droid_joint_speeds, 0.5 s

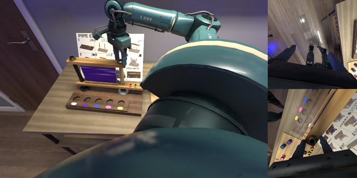R joints 66 81 -57 107 -91 100 132, 392 -424 256, 0 0 -100, 95 -30 0, 48. L joints 105 49 -85 118 -74 99 -109, 376 180 337, 0 0 -100, 0 -100 0, 110. Torso joints 497. Base. Head -56 48. Camera 73 -65 583, 37 -55 -74, -83 -56 0

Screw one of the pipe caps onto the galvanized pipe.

[0.04, 0.45, 0.11, 0.06, 0.23, 0.08, -0.31, 0.59, 0.00, 0.00, 0.00, 0.00, 0.00, 0.00, 0.00, 0.00, 0.000, 0.000, 0.000, 0.000, 0.00, 0.00]
